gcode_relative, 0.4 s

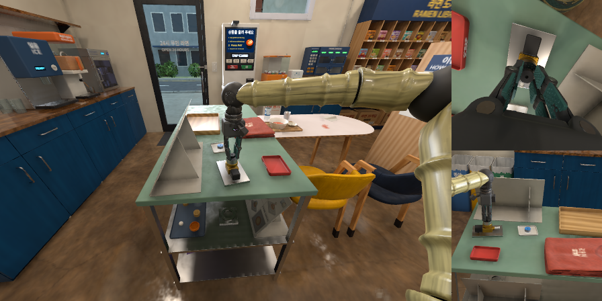R 679 -38 107, 1 1 -100, -18 98 0, 23. Camera 140 -2 441, 86 -1 -51, -2 -100 0

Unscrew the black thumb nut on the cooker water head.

G91 G1 X0.2 Y0.4 Z0.5 A0.3 B0.2 C-22.4 S38.4
